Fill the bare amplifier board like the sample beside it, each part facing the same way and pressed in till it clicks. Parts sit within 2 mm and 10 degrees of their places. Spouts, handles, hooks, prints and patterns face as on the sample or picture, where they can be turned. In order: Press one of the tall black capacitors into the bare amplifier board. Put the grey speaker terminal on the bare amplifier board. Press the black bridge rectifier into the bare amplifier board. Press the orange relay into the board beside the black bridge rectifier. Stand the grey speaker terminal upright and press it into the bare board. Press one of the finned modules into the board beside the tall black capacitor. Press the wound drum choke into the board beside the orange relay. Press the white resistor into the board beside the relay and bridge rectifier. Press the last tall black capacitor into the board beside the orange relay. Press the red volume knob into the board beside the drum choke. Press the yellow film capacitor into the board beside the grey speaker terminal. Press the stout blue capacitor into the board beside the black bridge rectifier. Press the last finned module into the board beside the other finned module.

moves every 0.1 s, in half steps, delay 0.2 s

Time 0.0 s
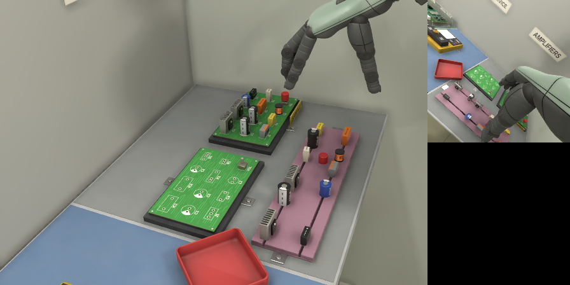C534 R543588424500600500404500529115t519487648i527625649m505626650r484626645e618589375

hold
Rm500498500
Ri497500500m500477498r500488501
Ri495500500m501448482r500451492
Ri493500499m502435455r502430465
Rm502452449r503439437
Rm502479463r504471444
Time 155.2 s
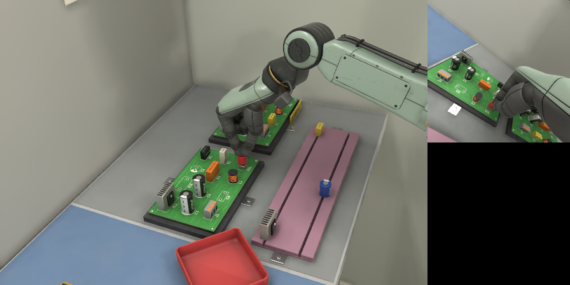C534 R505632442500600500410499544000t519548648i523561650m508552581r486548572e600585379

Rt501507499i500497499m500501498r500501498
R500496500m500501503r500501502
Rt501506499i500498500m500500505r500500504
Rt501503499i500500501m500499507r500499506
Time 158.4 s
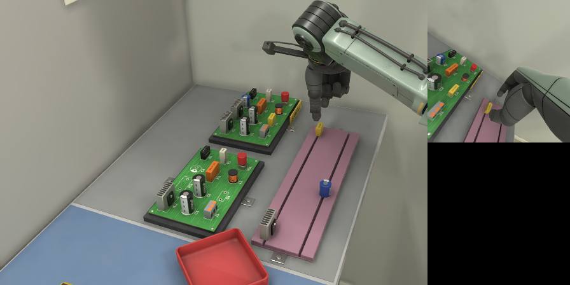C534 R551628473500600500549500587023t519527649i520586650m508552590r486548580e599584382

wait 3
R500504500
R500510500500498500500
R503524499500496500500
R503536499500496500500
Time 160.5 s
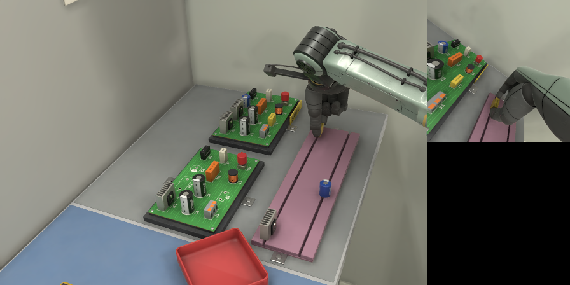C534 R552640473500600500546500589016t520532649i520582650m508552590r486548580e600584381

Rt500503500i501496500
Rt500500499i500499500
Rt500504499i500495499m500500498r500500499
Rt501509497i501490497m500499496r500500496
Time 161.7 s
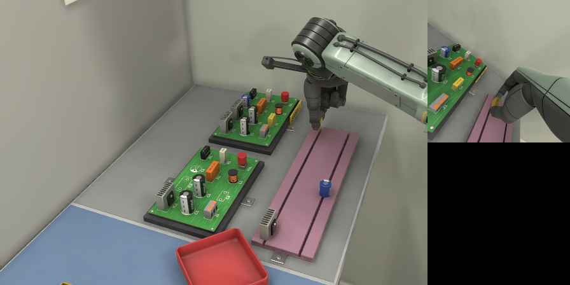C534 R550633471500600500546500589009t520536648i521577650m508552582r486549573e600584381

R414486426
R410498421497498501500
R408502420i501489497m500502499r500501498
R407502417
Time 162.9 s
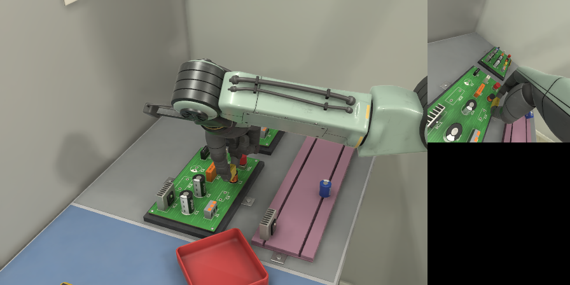C534 R498631423500600501544499590010t520536648i521577650m508554576r486551568e573579379

R497504498
hold
R500500500500500500500
R500500500
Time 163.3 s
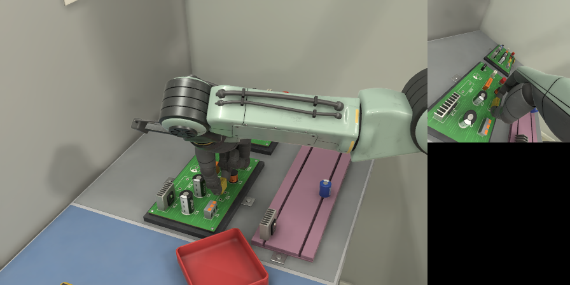C534 R494634420500600500543500590010t520536648i521577650m508554576r486551568e570578378

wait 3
R501502498500502500500t502518495i503483495
R501504498500504500500t502519494i503482494
R501506498500504500500t502519494i503481494r500501500
R503508499t502519494
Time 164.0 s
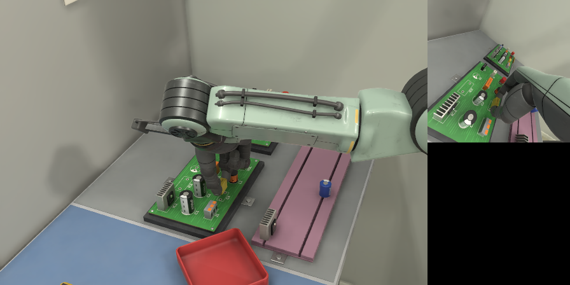C534 R494634419500600500544500590010t520537648i521577650m508554576r486551568e570578379

R500510500500502500500
R500510500
R500510500
R500510500
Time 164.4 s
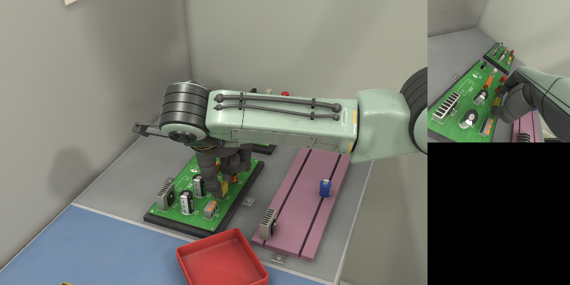C534 R494636419500600500546500589009t520537648i521577650m508554576r486552568e569578379

R501512498
R503514499
R503516499
R503514499
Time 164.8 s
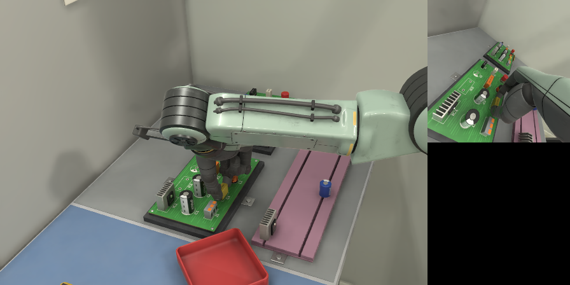C534 R495638419500600500546500589009t520537648i521577650m508554576r486552568e569578379

R503514499
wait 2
R502508501t501517495i503482495
R500504500t501516495i503483495
R500500500t501516496i502484496
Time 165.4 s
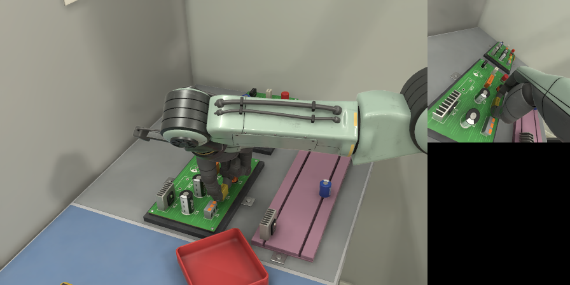C534 R494638419500600500546500589009t520537648i521577650m508554576r486552568e569578379

R500498500t501515496
R500498500i502485495
R500498500
Rt501515496
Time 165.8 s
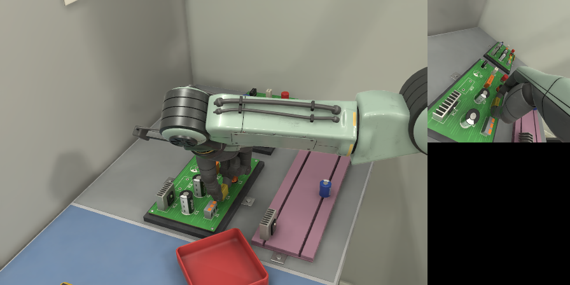C534 R494638419500600500546500589010t520536648i521577650m508554576r486552568e569578379

Ri502486496
Rm500500499
hold
Rt501511497i502489497
R500502500t500504499i500496499m500500501
R500504500t500499500i500500499m500500501
R500502500i500501500
R500500500t500499500
R500492500t500499500i500501500
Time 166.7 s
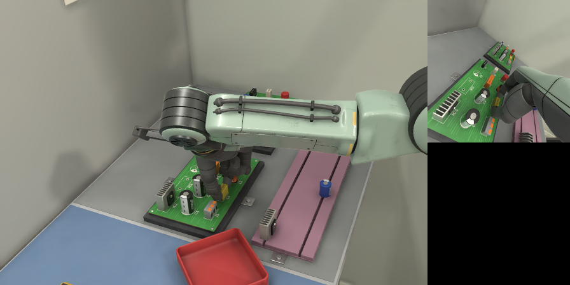C534 R494638419500600500546500589012t520535648i520578650m508554576r486552568e569578379

R502484501t500497500i499502500
R504468500t500496500i499504500
R512456500t500496500i499503500m500499503r500499502
R531460500500498500500t500497500i500501500m500499507r500497507
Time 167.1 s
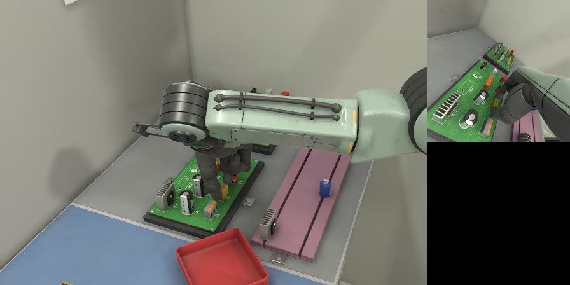C534 R495635419500600500546500589015t519533648i520580650m508554576r486552568e569578379

R549470499500496500500m500498509r500497508
R574482497500496500500i500501500m500499508r500498508
R594494498501496498500i500501500m500500506r500499505
R606500498501494498500m500500503r500500504
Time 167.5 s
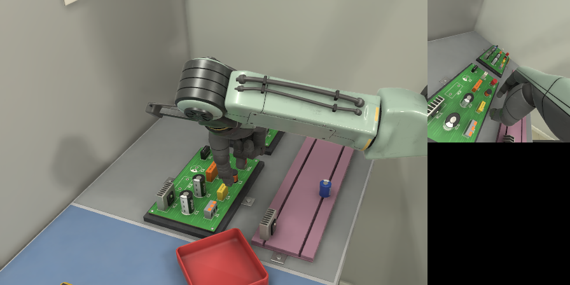C534 R503627419499600500544500590018t519530648i520583650m508552584r486549575e576580378

R609502497500494500500i500499500m500501502r500500502
R606502498500494500500i500499500m500501502
R599502498501494498500
R580502499501496498500
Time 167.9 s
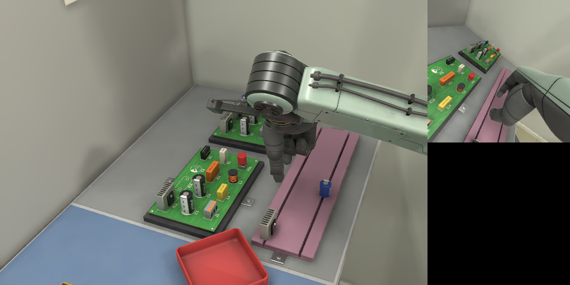C534 R526627419499600500540500592019t519530648i520583650m508552588r486549579e599585375

R558500500
R535500500499498497500
R516502500
R504502500
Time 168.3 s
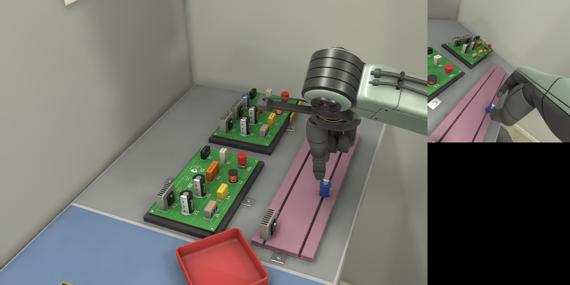C534 R543627419499600500537500593019t519530648i520583650m508553590r486549579e617584371

hold
hold
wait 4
R500504500500502500500
R501510498500506500500t500504499i500496499m499500499
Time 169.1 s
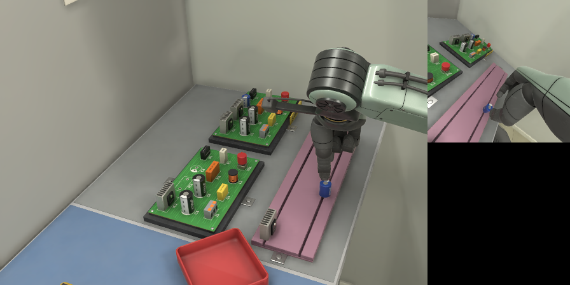C534 R544627419500600500537500593019t519530648i520583650m508553590r486549579e619584371

R501522498500510500500t500500501i500499500m499500500
R500534500500510500500t500501500i500498500
R500540500t501505499i501495499m500500498r500500498
R500538500500502500500t500501500i499500500m500500501r500500501
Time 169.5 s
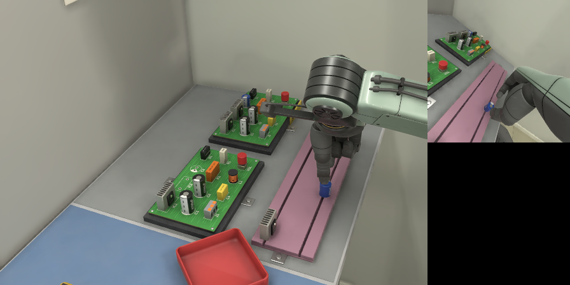C534 R544631419500600500542500591017t519531648i520581650m508553589r486549579e618584371

R500526500t500499500i500501500m500500501r500500501
R498514499
R500506500
hold
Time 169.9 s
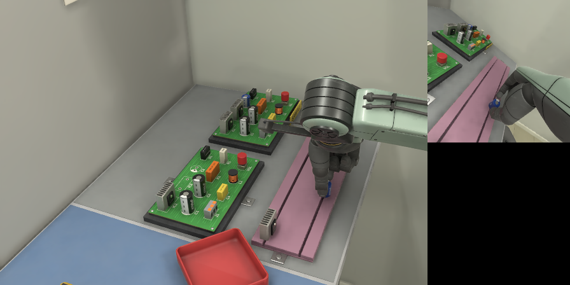C534 R544638419500600500544500590016t520532648i520581650m508553590r486548580e618584371

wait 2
Rt500502500i499498500
Rt500504500i500497500
hold
Rt500503500i500496500
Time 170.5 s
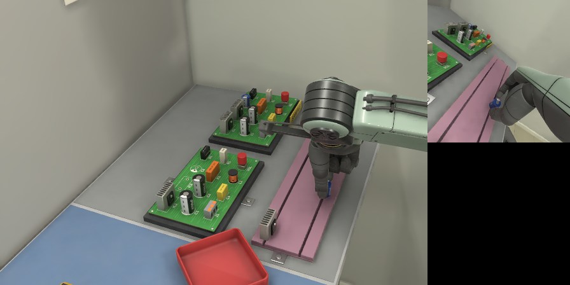C534 R544638419500600500543500590016t519532648i520581650m508553590r486549580e618584371

Rt500503500
Ri500497500
Rt500503500i501496500
Rt500503500
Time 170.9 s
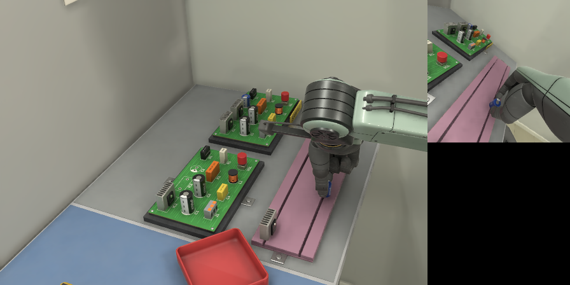C534 R544638419500600500543500590010t520536648i521577650m508553590r486549580e618584371

Rt500503500i500496500
Ri500497499m500500499r500500499
Rt501507498i501493498m500500496r500500497
Rt501511496i502489496r500500496
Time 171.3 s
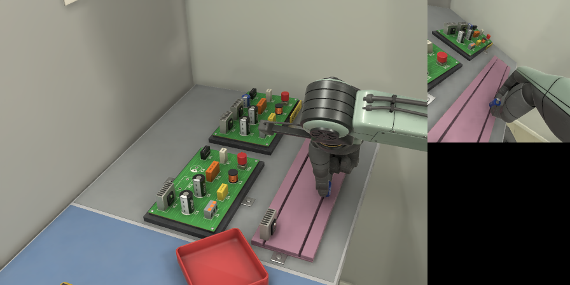C534 R544638419500600500543500590007t520537649i521575650m508553590r486549580e618584371

R500496500m500500496
R500488500t501512497i502488497m500500496r500500497
R495474501500492500500i501489497m500500496r500500497
R488456504500480500500m500500496r500500497
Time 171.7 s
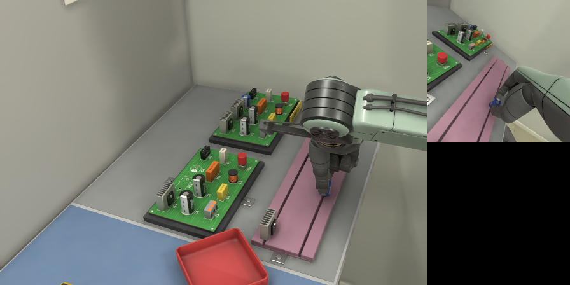C534 R544638419500600500543500590006t520538648i522573649m508553585r486549576e618584371

R476452509500464500500m500500496r500501497
R464462513500446500500r500501497
R457478518499432502500m500500497r500501497
R451492520501428503500m500500497r500501497
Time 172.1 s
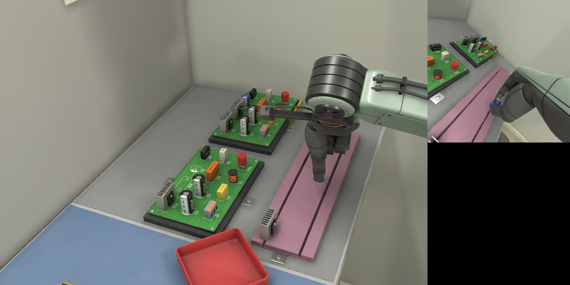C534 R540629421501600500523500597006t520539648i521574650m508553580r486549572e619584371

R451498520502430501500
R455500517502434501500m500501498r500501498
R455500517501438503500
R458500517501442503500
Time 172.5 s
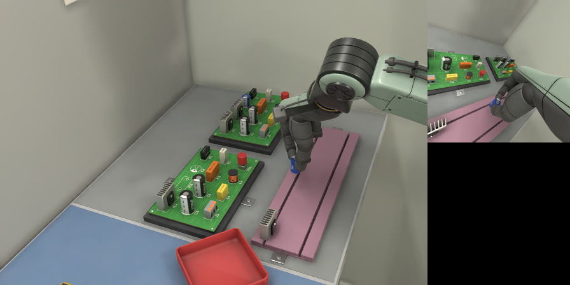C534 R529627425501600500470500595006t520539648i521574650m508553577r486550569e621584369

R459500518501442503500
R460500516499444502500
R460500516499444502500
R460500516499444502500
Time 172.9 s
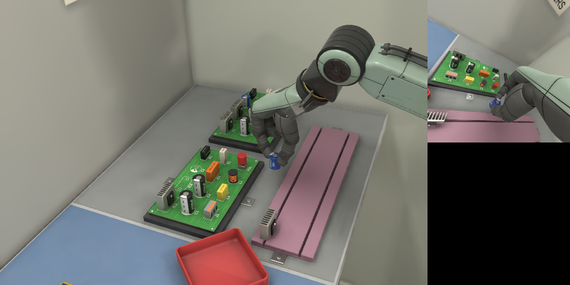C534 R520627428501600500431500572006t520539648i521574650m508554576r486551568e618584368

R459500518499444502500
R458500517499440502500
R457500518499438502500
R454500519499434502500
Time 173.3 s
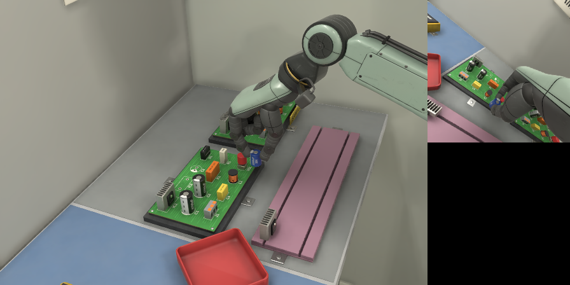C534 R510627432501600500407500536006t520539648i521574650m508554576r486551568e609585372

R451500520500430500500
R450500521500430500500
R448500520499430502500
R451500520497430501500
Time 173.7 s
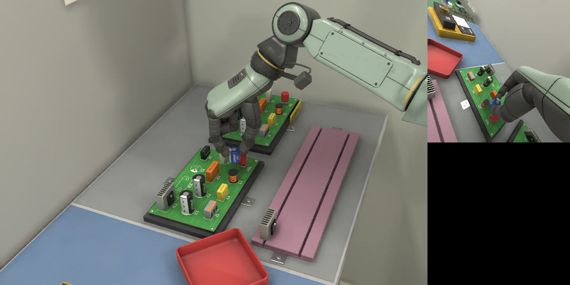C534 R500627436500600501401500485006t520539648i521574650m508554576r486551568e594583386

R454498519498436499500
R458498517500440500500
R463500515500446500500
R468502514500452500500
